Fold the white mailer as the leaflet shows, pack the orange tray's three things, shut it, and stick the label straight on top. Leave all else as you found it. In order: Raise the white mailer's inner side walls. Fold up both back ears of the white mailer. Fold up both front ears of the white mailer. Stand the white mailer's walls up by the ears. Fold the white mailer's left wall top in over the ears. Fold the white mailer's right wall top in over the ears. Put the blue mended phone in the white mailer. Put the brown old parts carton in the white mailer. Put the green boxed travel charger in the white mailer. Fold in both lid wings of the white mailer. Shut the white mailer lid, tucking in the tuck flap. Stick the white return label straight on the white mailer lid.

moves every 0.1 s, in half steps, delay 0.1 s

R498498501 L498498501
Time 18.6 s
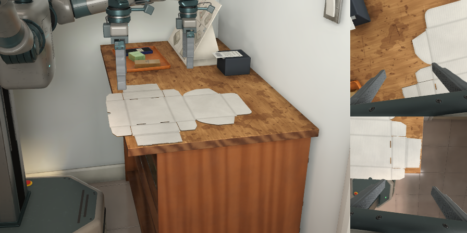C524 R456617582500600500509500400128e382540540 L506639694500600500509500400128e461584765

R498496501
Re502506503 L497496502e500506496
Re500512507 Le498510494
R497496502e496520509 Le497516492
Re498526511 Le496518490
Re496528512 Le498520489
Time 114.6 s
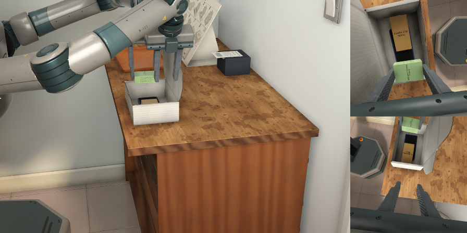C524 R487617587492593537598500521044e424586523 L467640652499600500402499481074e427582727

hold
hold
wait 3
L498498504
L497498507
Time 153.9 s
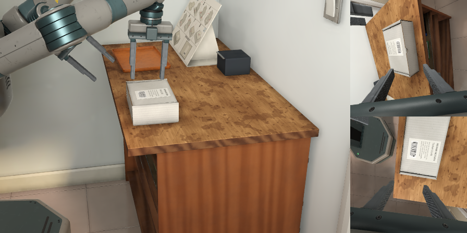C524 R472623605491600499598509518080e424567541 L433629642568572512429569487080e415550708

hold
hold
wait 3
R498498504
hold
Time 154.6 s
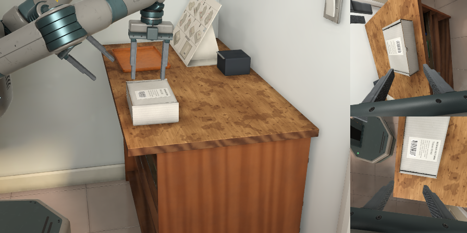C524 R473623604491600499598509518080e424567541 L433629643568572512429569487080e415550708

hold
hold
hold
hold
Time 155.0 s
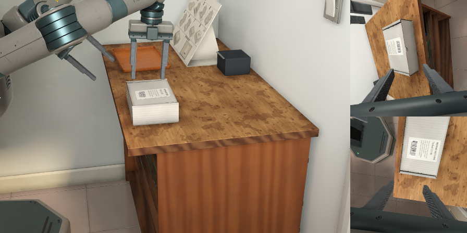C524 R473623605491600499598509518080e424567541 L433629643568572512429569487080e415550708

hold
hold
hold
hold
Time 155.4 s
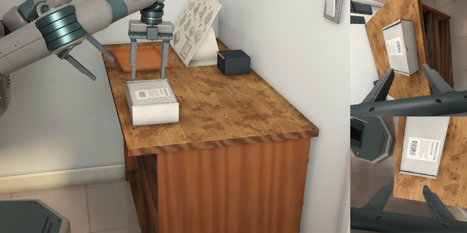C524 R473623605491600499598509518080e424567541 L433629643568572512429569487080e415550708

done
